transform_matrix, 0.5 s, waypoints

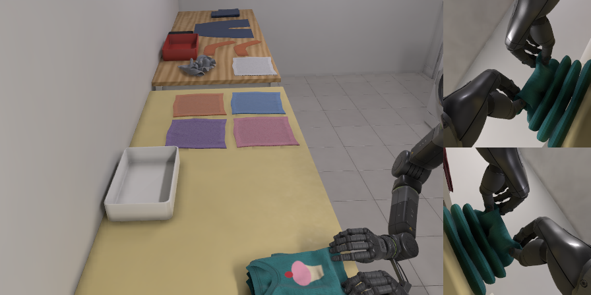R 381 -55 97, 99 1 -13, 10 53 84, 1, tips 19 41 124, 22 59 127, 3 56 127, -13 48 122, -28 50 109. L 381 51 97, 99 1 -13, -11 53 -84, 0, tips 21 -43 123, 21 -61 127, 5 -55 126, -13 -49 122, -28 -50 109. Base. Camera 661 573 823, 0 -85 -53, -100 2 -3
right matrix: -0.076 0.102 0.992 0.381 0.847 0.531 0.011 -0.055 -0.525 0.841 -0.127 0.097; gripper: 0.001; thumb: 0.019 0.041 0.124; index: 0.022 0.059 0.127; middle: 0.003 0.056 0.127; ring: -0.013 0.048 0.122; little: -0.028 0.050 0.109
left matrix: -0.064 -0.113 0.991 0.381 -0.847 0.531 0.006 0.051 -0.527 -0.840 -0.130 0.097; gripper: 0.000; thumb: 0.021 -0.043 0.123; index: 0.021 -0.061 0.127; middle: 0.005 -0.055 0.126; ring: -0.013 -0.049 0.122; little: -0.028 -0.050 0.109
base: 0.000 0.000 0.000

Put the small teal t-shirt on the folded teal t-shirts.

right matrix: -0.076 0.101 0.992 0.377 0.847 0.531 0.011 -0.055 -0.526 0.841 -0.126 0.094; gripper: 0.000; thumb: 0.017 0.057 0.118; index: 0.020 0.044 0.122; middle: 0.004 0.049 0.123
left matrix: -0.064 -0.113 0.992 0.378 -0.847 0.531 0.006 0.052 -0.527 -0.840 -0.130 0.095; thumb: 0.021 -0.074 0.105; index: 0.019 -0.034 0.116; middle: 0.005 -0.045 0.121
